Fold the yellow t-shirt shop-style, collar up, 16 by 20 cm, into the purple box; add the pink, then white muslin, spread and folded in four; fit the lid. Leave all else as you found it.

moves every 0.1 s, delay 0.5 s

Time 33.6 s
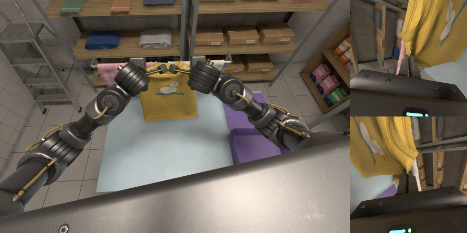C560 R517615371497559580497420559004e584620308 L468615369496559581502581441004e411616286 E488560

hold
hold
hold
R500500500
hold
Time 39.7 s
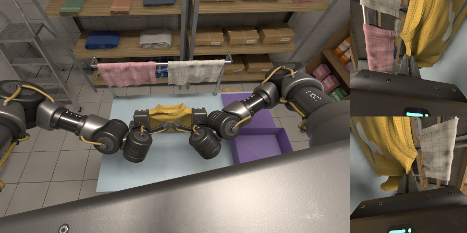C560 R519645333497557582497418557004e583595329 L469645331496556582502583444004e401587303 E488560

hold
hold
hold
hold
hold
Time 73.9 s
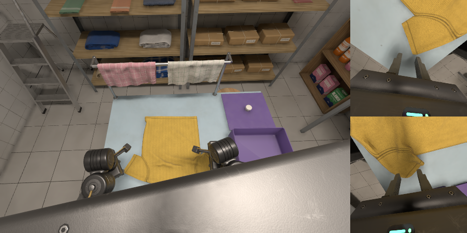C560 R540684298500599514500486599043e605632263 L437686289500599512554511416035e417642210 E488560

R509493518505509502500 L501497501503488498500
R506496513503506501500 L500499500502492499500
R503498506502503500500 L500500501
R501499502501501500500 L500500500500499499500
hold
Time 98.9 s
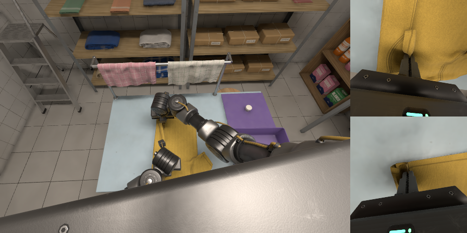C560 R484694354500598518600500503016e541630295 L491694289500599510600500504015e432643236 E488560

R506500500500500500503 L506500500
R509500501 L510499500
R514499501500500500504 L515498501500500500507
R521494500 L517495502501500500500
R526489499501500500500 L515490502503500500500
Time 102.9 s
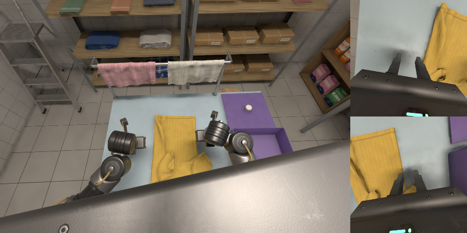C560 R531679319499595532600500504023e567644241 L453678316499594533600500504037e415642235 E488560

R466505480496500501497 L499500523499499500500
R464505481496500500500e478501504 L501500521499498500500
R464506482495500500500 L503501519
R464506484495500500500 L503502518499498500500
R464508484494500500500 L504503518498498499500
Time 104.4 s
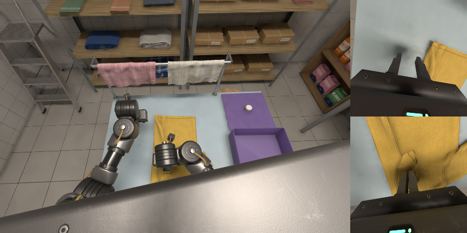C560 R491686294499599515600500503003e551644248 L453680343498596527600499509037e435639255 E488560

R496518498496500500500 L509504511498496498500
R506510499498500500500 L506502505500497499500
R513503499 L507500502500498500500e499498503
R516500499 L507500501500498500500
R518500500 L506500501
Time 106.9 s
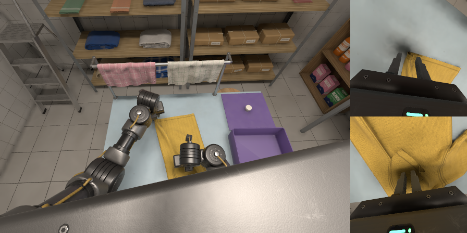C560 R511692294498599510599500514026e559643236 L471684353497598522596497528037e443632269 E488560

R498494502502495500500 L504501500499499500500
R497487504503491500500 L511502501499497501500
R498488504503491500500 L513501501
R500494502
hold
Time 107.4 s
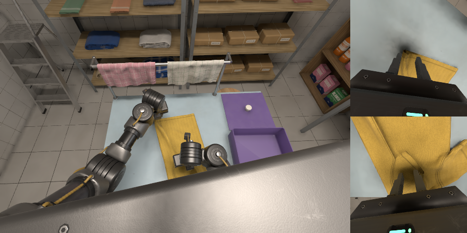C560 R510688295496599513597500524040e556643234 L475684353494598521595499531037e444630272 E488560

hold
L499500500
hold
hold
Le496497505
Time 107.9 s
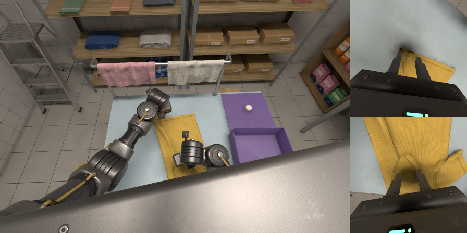C560 R509685296495598516594500534040e554642233 L478684353493598520594500534037e446628274 E488560

Re497499498
Le493496508
L500500500e494495509
Le494493511
Le495493510
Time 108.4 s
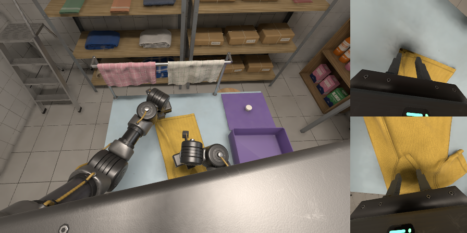C560 R509685296495598516594499533040e554643233 L478685353493598520594500533037e445628274 E488560

L500500500
hold
hold
hold
hold
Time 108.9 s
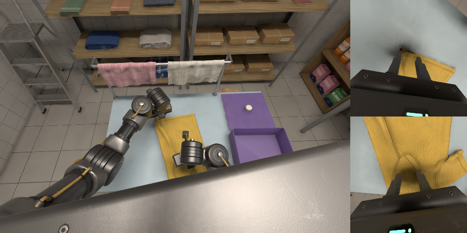C560 R509685296495599516594499533040e554642233 L478685353493598520594500534037e442626278 E488560

B500500491
B500500476
R501500500 L501500500 B500500457
B500500443
L503499500 B500500435
B500500434
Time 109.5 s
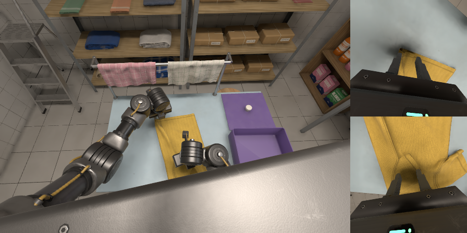C560 R509685296495599516594499533040e554642233 L478685353493598520594500534037e442625279 E488560

B500500440
B500500451
B500500468
L498500500 B500500486
L497500500
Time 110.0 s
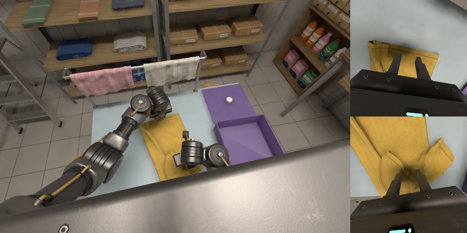C560 R509685296495599516594500533040e554642233 L479685353493598520594500533037e442625279 E488560

hold
hold
hold
hold
R504500504499498500500 L500501501500499500500
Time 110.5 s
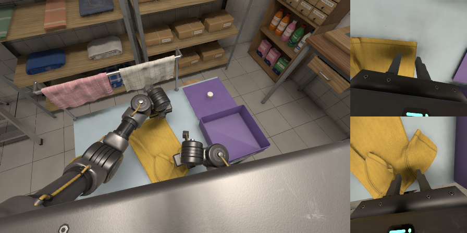C560 R509685296495598516594500533040e554642233 L478684353493598520594500534037e442625279 E488560

R507500510499496499500 L500503501499497499500
R511502515498494498500 L500506502499495498500
R515504519497493498500 L500509503498494498500
R517507521496492498500e491500509 L500512505499493498500
R516510521496492498500e499502514 L500514505499492498500
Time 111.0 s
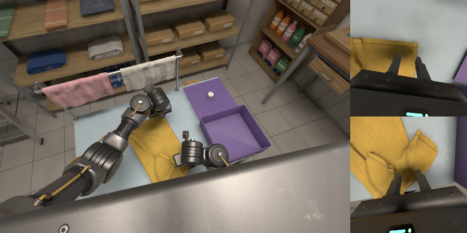C560 R510685297495599516594500534040e553642233 L478685354493598520594500534037e442625279 E488560

R513516517496494497500 L500516504499493499500
R509520513496496498500 L500516503500494499500
R506518507497497498500 L500512502
R503513504 L500508501500498499500
R500507501
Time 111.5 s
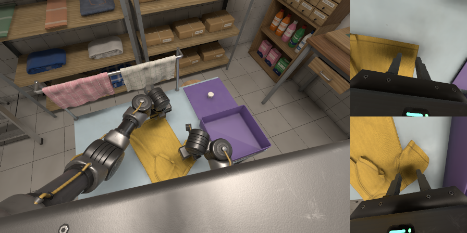C560 R517688306496599510589499546040e548642236 L478690355494598517590498544037e444623281 E488560

R500502500500500500500
hold
hold
hold
R500502500 L500502500
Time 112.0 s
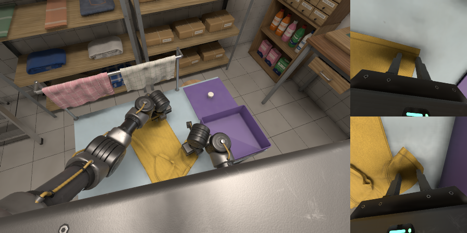C560 R520695310498600505587499550040e552644243 L478695356494599516587497549037e445622283 E488560

R500504500 L500505500
R500505500 L500506500
R500504500 L500504500
R500503500 L500503501
R500503500
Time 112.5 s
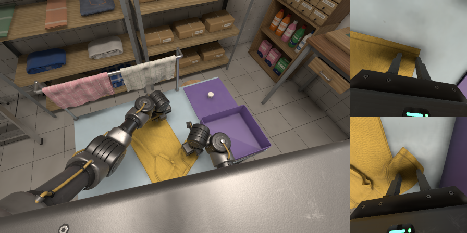C560 R520695310498600505587499550040e552644243 L478695356494599516587497549037e445622283 E488560

L499503500
hold
hold
hold
hold
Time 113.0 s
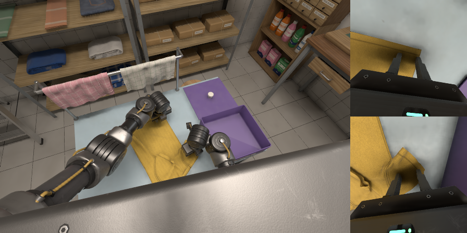C560 R520697310498600505587499550040e555644244 L478697357494599516587497549037e446621284 E488560

R500502500500500500490 L500502500500500500490
hold
L500503500
hold
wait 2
R500502500499500500490 L500503500500500500490
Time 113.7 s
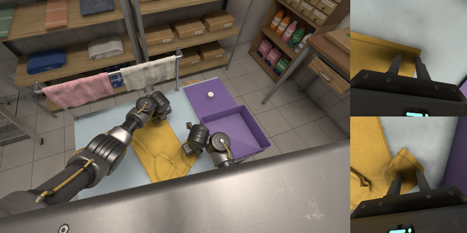C560 R520697310498600505587499550030e554644244 L478697357494599516587497550029e446621284 E488560

L500502500500500500490
hold
L500503500
hold
hold
hold
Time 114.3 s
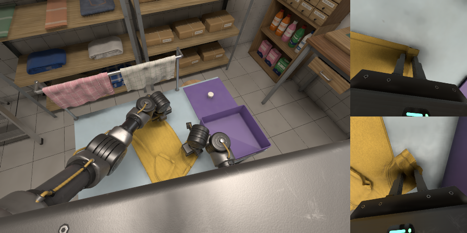C560 R520697310498600505587499550029e554644244 L478697357493599516587498550017e446621284 E488560

hold
hold
L500502500
hold
R501503500
L500503500
R501502500
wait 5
L500502500
hold
hold
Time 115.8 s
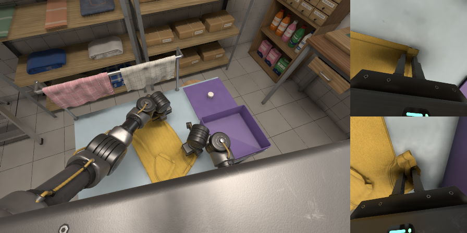C560 R520697310498600505587499550020e554644244 L478697357494598516587498550017e446621284 E488560

L500503500
hold
R500503500
hold
hold
R501502500
hold
hold
L500502500
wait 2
L500503500
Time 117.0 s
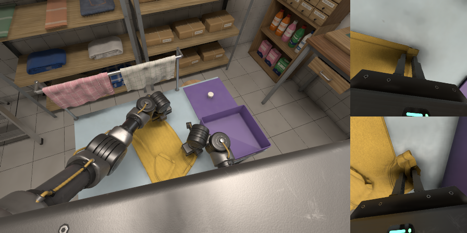C560 R520697310498600505587499550020e554644244 L478697357494599516587498550017e446621284 E488560

R500503500
hold
R500502500
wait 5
L500502500
hold
hold
L499503500
hold
hold
hold
hold
R501503500500500500490 L500503500500500499491
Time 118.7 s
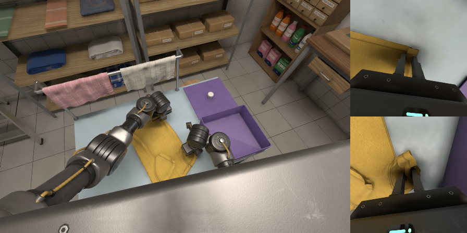C560 R520697310498600505587499550020e554644244 L478697357494598516587498550017e446621284 E488560

L500503500500500499492
R500502500
R500502500
R500502500500500500497
hold
R500502500500500500495 L499503500500500500495
hold
R501503500
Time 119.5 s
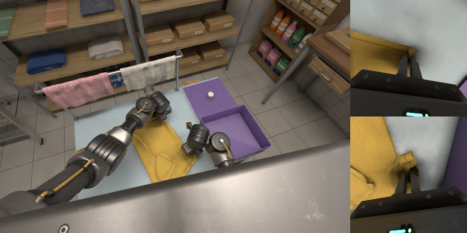C560 R520697310498600505587499549011e554644244 L478697357494599516587497550008e445621284 E488560

hold
hold
R500502500
hold
hold
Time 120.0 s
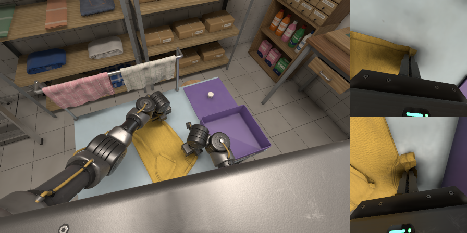C560 R520697310498600505587499550004e555644244 L478697357494599516587497550004e445621284 E488560

R500499500 L499501500
R500495499501500501500 L499499500
R499489499503500501500 L499496499
R497485498504500501500 L498493498
R495483497504500501500 L498491498
R494484496503500501500 L497491498
R493484496503500501500 L496492498
R493486496503500501500 L496493497
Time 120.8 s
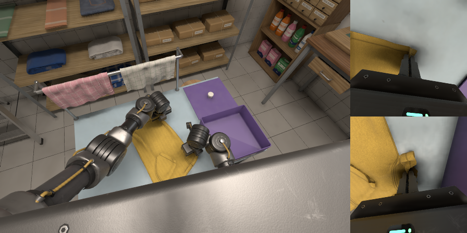C560 R520696310497600506587499550004e554644242 L478697356494599516587497550003e445621283 E488560

R491487494504500502500 L495493497
R490488493 L494494496
R489489493503500501500 L493494496
R487491493 L493495496
R486493492502500501500 L493496496
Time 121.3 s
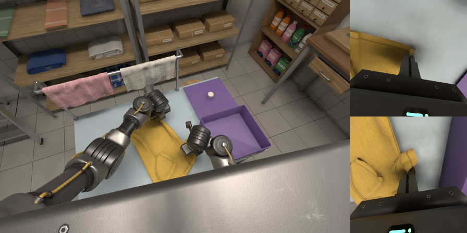C560 R517687308496599512587498550004e551643238 L477693355494599516587497550003e443624281 E488560

R486494492 L493497496
R487495491501500500500 L492496495500501501500
R486496491501500500500 L492497495
R485498491e498500503 L492499495
R485500491 L492500495
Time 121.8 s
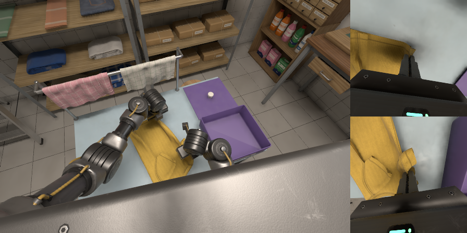C560 R511682305494598517587497549004e552643236 L473690354494599516587497550003e441626278 E488560

R485502491 L492501495
R486504491499500500500 L492501496
R487506492498500500500 L493502496
R487508492498500500500 L493503496
R487510493497500499500 L493504496
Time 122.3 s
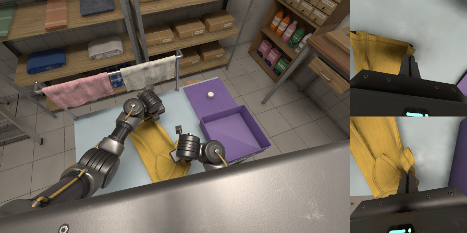C560 R504680300493598519587496549004e552643237 L470688351494598516587498549003e439629275 E488560

R489512494497500499500 L494505496
R491514495496500499500 L495506497
R493515496496500499500 L496507498
R495516496496500499500 L497508498
R496516497496500499500 L498508498
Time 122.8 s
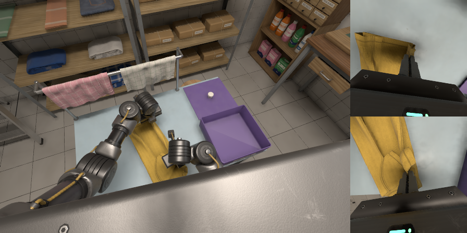C560 R497683296494598517587497549004e552643241 L466689349494598516587498549003e436630272 E488560

R498513498497500499500 L498506499
R498509499498500499500 L499504500
L500502500
hold
hold
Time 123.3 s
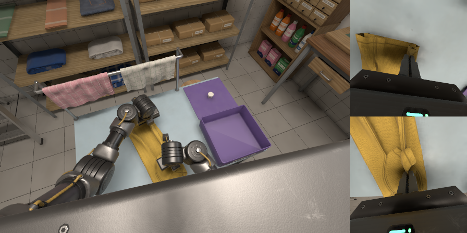C560 R493690294496599510587498549004e551644246 L464693348494598516587498549003e435631271 E488560

hold
hold
hold
R500502500 L501502501
R500503499 L503503501
R501504500 L504504502
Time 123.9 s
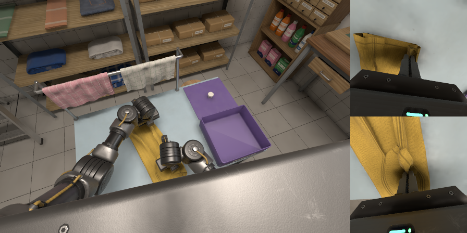C560 R493693294497600508587499549004e551644247 L463694348494598516587498549003e434631271 E488560

R501504500 L504504502
hold
L501501501
hold
hold
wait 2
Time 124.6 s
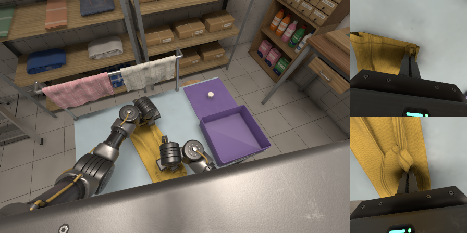C560 R493695294497600508587499549004e553644249 L465696348494598516587498549003e435630272 E488560

R498500500
R496500500499502500500 L499500501500501500500
R494500500499503500500 L499501502500503500500
R492500500500503500500 L498501503500504500500
R491500501501503501500 L499500504500504501500
R491500501500504501500 L499500504500503501500
R491500501499504501500 L499500504500503501500
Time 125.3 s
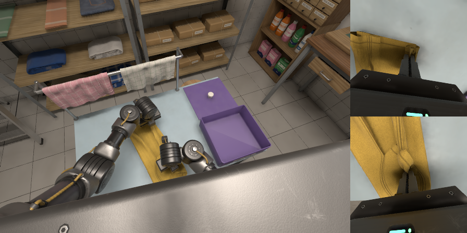C560 R492695294497600508587499549004e552644249 L465696348494598516587498549003e435630272 E488560

R491500500500504500500 L499500503500504500500
R491500500500504500500 L498500503500504500500
R491500500500504500500 L498500503500504500500
R492500500500504501500 L499500503500504501500
R492500500500504501500 L499501503500504501500
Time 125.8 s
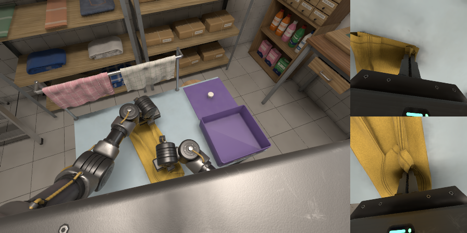C560 R488695294497600508590499544004e550644251 L464696350494598516590499544003e435629274 E488560

R494500500
R495500500500502500500 L499500502500502500500
R497500500500501500500
L500500501
hold
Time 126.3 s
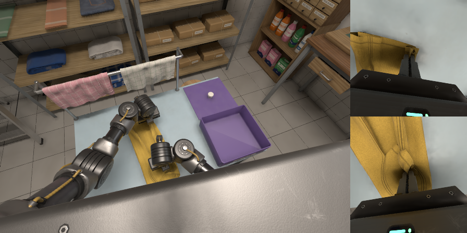C560 R484695294497600508593500538004e549643255 L464696351494598517593499537003e434628276 E488560

hold
hold
L498500499500500500510
L497499499
L496499499
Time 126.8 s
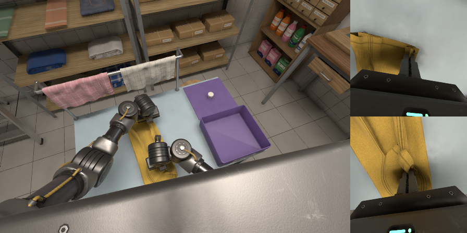C560 R482695294497600508593500535004e548643255 L464696352494598517594499535003e434628276 E488560

L497499499500500500506
L496499498
L496498498500500500506
L496498499
L496499499
L493500497
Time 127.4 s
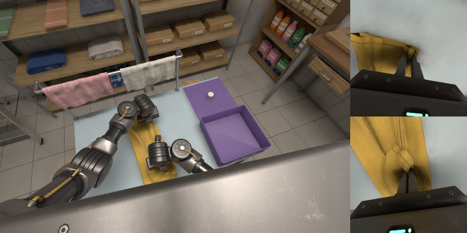C560 R482695294497600508593500536004e548643255 L463695352494598517594500535019e433628276 E488560

L489500496
L487500495
L487500495
L488501495
L488501496
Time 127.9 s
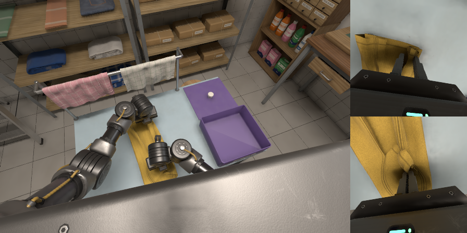C560 R482695294497600508593500536004e548643255 L460695351494598517594499535025e432629274 E488560

L490504497
L492507497
L496506498
hold
hold
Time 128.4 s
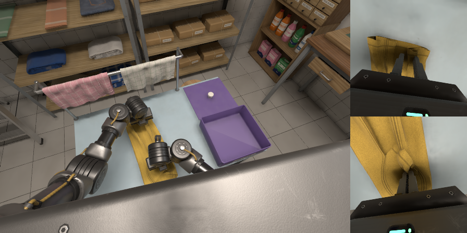C560 R482695294497600508593500536004e548643255 L454695349494598517594499535025e429631271 E488560

hold
hold
hold
hold
R498500500500500500510
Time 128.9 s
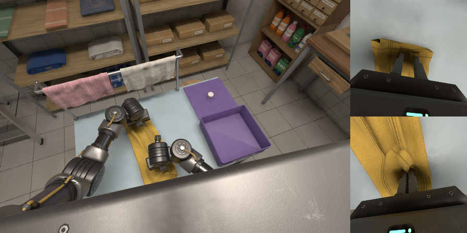C560 R482695294497600508593500536004e548643255 L452696348494598517594499535026e427631270 E488560

R497499499
R496498499
R496498498500500500512
R496498499
R496498499500500500507
R496498499
R495499498
R492499497
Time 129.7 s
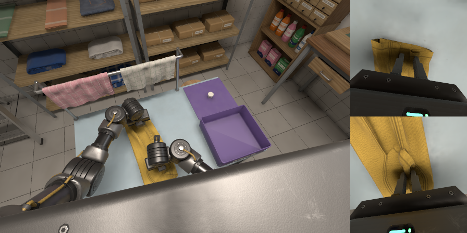C560 R481694293497600508593500536021e547643256 L452696348495598517594499535026e427631270 E488560

R489500495
R487500494
R486500494
R486499494
R488500494
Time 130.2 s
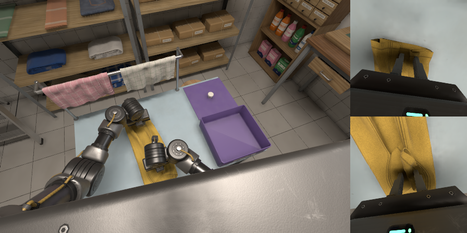C560 R478694292497600508593500536028e545643256 L452696348495598517594499535026e427631270 E488560

R492500496
hold
Re503501500
R496499498
R492498495500500500505
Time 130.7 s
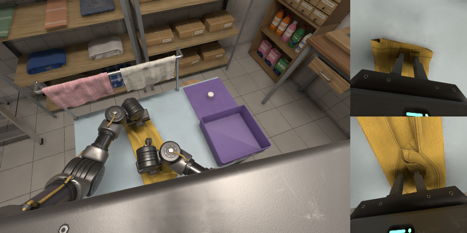C560 R472693289497600508593500536028e542642259 L452696348495598517594499535026e427631270 E488560

R491494496502498501500
R494489498504496501507
R497486499506496501500
R499486500506496501500e508501505
R500490500504497501500 Le498498504
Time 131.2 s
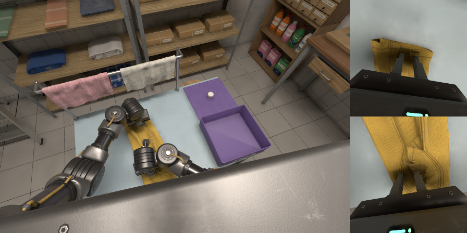C560 R469693288497600508593500536028e541642259 L452696348494598517594499535026e427631270 E488560

hold
L499502500
hold
hold
hold
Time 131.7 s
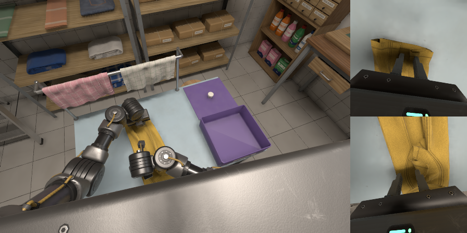C560 R468687287494599516591499541035e543642261 L452696348494598517594499535025e427631270 E488560

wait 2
R504498501500496499500 L498497499500500501503
R510496501501492499503 L497492498500501501505
R518494501502487498500 L496485495501503501500
R523494501503484497504 L495479493501504502508
R525494501503482497500 L493479489501506502500
